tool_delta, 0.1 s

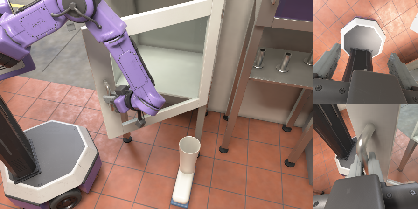R -181 664 674, -72 44 54, 60 1 80, 14. L -364 526 968, 1 100 0, 46 0 -89, 94. Camera 1449, -1 72 69, 100 2 0

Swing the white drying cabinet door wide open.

R479481457507499496486 L500500500
